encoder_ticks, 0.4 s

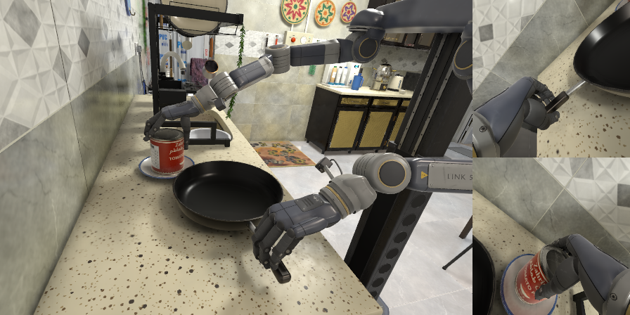R joints 9 77 -99 41 41 -31 59, 769 -69 103, 30 3 -95, 95 10 30, 96, tips 15 -12 123, 21 105 124, 4 98 126, -13 98 122, -28 98 106. L joints 74 49 -92 87 24 -36 25, 583 337 50, 30 7 -95, -95 4 -30, 20, tips 15 -29 124, 21 -64 126, 4 -64 125, -12 -62 122, -28 -62 109. Torso joints 735. Camera 751 631 389, -25 -87 -43, -97 23 9
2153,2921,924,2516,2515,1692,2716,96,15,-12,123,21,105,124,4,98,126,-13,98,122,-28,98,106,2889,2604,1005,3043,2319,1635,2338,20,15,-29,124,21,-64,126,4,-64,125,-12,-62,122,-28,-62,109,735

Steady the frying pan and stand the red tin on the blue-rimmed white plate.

2158,2927,927,2527,2514,1683,2715,96,15,-16,121,21,111,122,4,103,126,-13,103,122,-28,103,103,2890,2603,1005,3045,2317,1635,2338,6,15,-39,121,21,-57,124,4,-63,124,-12,-60,121,-27,-62,109,735
